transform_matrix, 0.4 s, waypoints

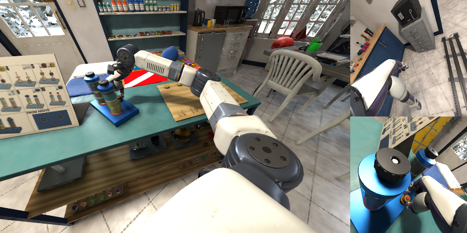R 668 -207 65, -3 6 -100, 86 50 0, 4, tips 6 34 124, 24 60 126, 7 45 69, -10 41 62, -22 40 56. L 101 731 167, 0 0 -100, 12 -99 0, 96, tips 15 12 123, 21 -106 124, 4 -106 125, -13 -107 122, -28 -104 102. Base. Head -45 44. Camera 108 -58 405, 51 -51 -69, -71 -71 0
right matrix: -0.501 0.865 -0.035 0.668 0.863 0.502 0.058 -0.207 0.068 -0.001 -0.998 0.065; gripper: 0.004; thumb: 0.006 0.034 0.124; index: 0.024 0.060 0.126; middle: 0.007 0.045 0.069; ring: -0.010 0.041 0.062; little: -0.022 0.040 0.056
left matrix: 0.992 0.124 -0.005 0.101 0.124 -0.992 -0.001 0.731 -0.005 0.000 -1.000 0.167; gripper: 0.096; thumb: 0.015 0.012 0.123; index: 0.021 -0.106 0.124; middle: 0.004 -0.106 0.125; ring: -0.013 -0.107 0.122; little: -0.028 -0.104 0.102
base: 0.000 0.000 0.000
head: -0.783 0.768

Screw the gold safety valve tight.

right matrix: -0.487 0.873 -0.035 0.668 0.870 0.488 0.064 -0.208 0.073 0.001 -0.997 0.065; gripper: 0.000; thumb: 0.018 0.044 0.121; index: 0.018 0.049 0.122; middle: 0.007 0.045 0.068; little: -0.021 0.040 0.056
left matrix: 0.992 0.124 -0.004 0.100 0.124 -0.992 -0.001 0.731 -0.004 0.000 -1.000 0.166
base: 0.000 -0.001 0.000
head: -0.780 0.768
